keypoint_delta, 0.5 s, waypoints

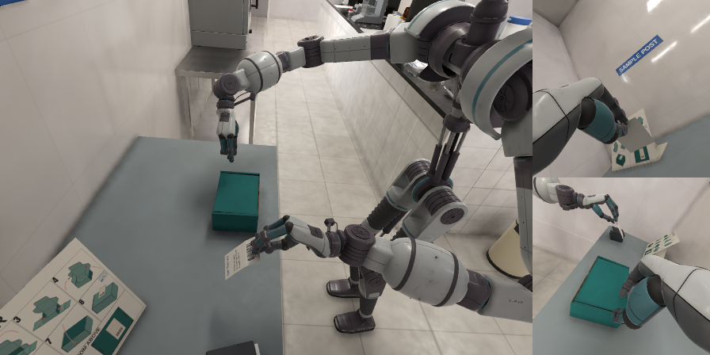R -80 629 904, 15 98 -10, -15 -8 -99, 15, tips 22 34 153, 23 84 154, 9 55 93. L 29 592 454, -87 47 -13, 47 88 6, 0, tips 21 -49 153, 30 -64 155, 6 -66 154. Base. Camera 1575, 5 63 78, 100 -8 0

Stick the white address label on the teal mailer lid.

R483505476509497517519499507t500498500i499501500m500500500 L480500618500500504500500504t501491497i500508497m500503498 B500500500
